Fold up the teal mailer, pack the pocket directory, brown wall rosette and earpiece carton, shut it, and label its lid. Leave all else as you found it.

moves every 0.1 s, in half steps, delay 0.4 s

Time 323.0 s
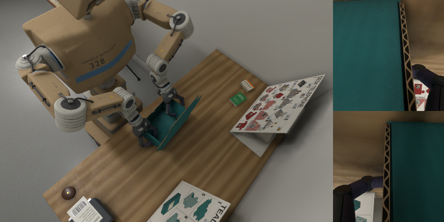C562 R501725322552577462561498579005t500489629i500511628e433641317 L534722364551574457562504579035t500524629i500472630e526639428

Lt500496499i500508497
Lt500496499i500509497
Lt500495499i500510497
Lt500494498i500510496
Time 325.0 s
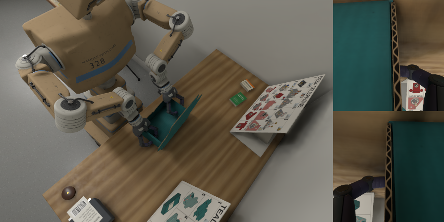C562 R501725322552576462561498580005t500491629i500512629e433642316 L534722366552574458562502579017t500515628i500481630e526638428

Lt500493497i500512494
hold
hold
hold
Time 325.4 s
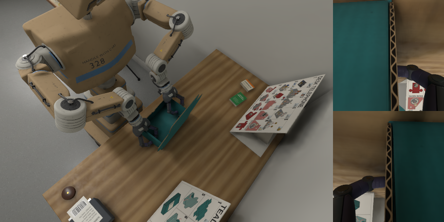C562 R501725322552576462561498580005t500491629i500512629e433642316 L535722366552574458562502579015t500514629i500482630e526638428

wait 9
Lt500496498i500506497
Lt500500499i500501500
Lt500502500i500498500
hold
hold
hold
hold
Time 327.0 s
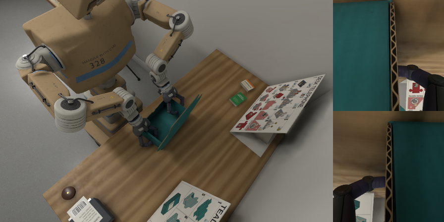C562 R501725322552576462561498579005t500491629i500512629e433642316 L535722366552574458562502579018t500515629i500481630e526638428

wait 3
L500500502
Li500502499
hold
L500498502
hold
Lt500497501i500500501
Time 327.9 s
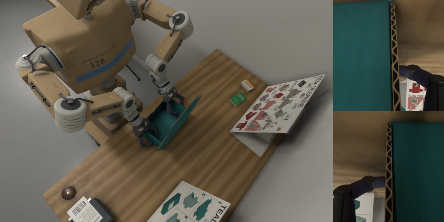C562 R501725322552576462561498579005t500491629i500512629e433642317 L535722366552574458562502579020t500516629i500480630e526638428

L499498504500498500500
hold
Lt500497497i500511495
L500498502t500491493i500521488
L499498504t500486490i500528481
Li500525483
Lt500486492i500525484
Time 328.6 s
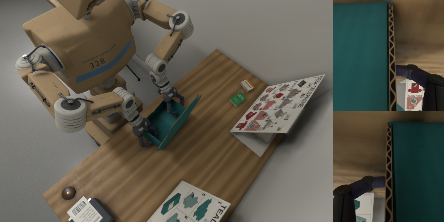C562 R501725322552576462561498579005t500491629i500512629e433642317 L535722366552574458561502579019t500514630i500478631e526638428

Lt500486492
Lt500486492i500525483
Lt500485491i500526482
Lt500488493i500521486
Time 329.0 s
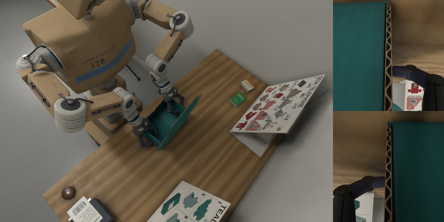C562 R501725323552576462560498580005t500491629i500512629e433642316 L535722366552574458561502579011t500511627i500484629e526638428

L498498500t500492496i500516490
Lt500490495i500518488
Lt500488493i500521485
Lt500491495i500516489
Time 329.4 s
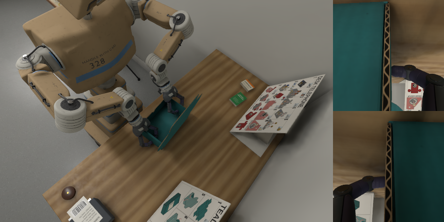C562 R501725323552576462560498580005t500491629i500512629e433642316 L535722367552574458561502579009t500511628i500485630e526638428

Lt500494498i500512493
hold
hold
L498500500t500494497i500512492
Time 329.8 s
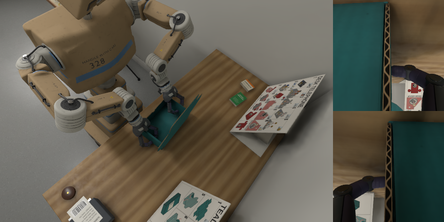C562 R501725323552576462561498580005t500491629i500512629e433642316 L535722367552574458561502579009t500510628i500485630e526638428

L498502500
L498502500
L498504500t500492496i500515491
Lt500491495i500517489
Lt500489494i500519487
